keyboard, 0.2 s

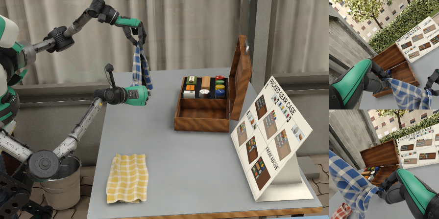R -109 685 1471, 11 49 86, 99 -9 -8, 0, tips 16 34 125, 24 47 125, 6 47 126, -10 43 56, -22 42 51. L -115 515 1570, 32 95 0, -95 32 -6, 0, tips 14 -39 125, 25 -49 125, 6 -49 125, -10 -43 56, -22 -42 51. Base. Camera 1702, -1 46 89, 100 3 0

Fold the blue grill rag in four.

R> a1 r1 w8 i3 L> a1 r6 s3 i1 l1
